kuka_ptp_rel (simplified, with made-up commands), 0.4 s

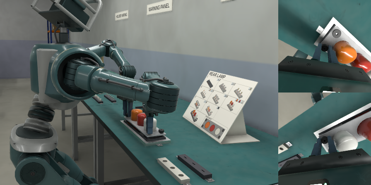R joints 78 53 -84 130 -98 92 91, 338 -179 57, 0 0 -100, 25 97 0, 21. L joints 106 30 -113 124 -87 70 -65, 337 85 56, 0 0 -100, 41 -91 0, 21. Torso joints 302. Base. Camera -113 -1164 419, 37 91 -19, 93 -37 2

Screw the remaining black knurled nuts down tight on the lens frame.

R: PTP_REL {A1 -2.75, A2 -0.04, A3 3.01, A4 -0.25, A5 -0.53, A6 1.24, A7 48.73}
R: GRIP(11.5)
L: PTP_REL {A1 -0.97, A2 0.38, A3 0.93, A4 0.22, A5 -0.66, A6 0.74, A7 -49.39}
L: GRIP(11.5)
